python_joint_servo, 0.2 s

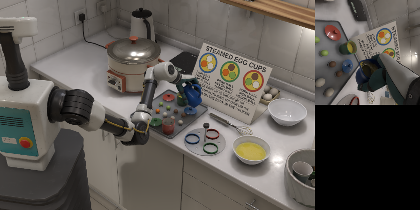R joints 31 27 84 -7 -80 0, 541 -525 121, -11 -47 -88, 96 -29 4, 64, tips 18 5 126, 22 82 126, 4 85 126, -13 79 122, -27 88 110. Torso joints 407. Base. Camera -1059 -636 1236, 80 13 -59, 17 -99 0
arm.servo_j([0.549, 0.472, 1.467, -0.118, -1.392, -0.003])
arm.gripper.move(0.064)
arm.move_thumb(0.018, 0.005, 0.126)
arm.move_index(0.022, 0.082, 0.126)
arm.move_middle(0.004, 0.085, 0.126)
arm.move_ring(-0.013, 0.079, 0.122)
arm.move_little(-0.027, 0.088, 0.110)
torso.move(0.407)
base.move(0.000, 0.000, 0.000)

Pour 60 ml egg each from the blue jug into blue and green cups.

arm.servo_j([0.490, 0.499, 1.555, -0.098, -1.437, 0.029])
arm.gripper.move(0.049)
arm.move_thumb(0.017, 0.044, 0.120)
arm.move_index(0.021, 0.059, 0.122)
arm.move_middle(0.004, 0.071, 0.123)
arm.move_ring(-0.012, 0.074, 0.121)
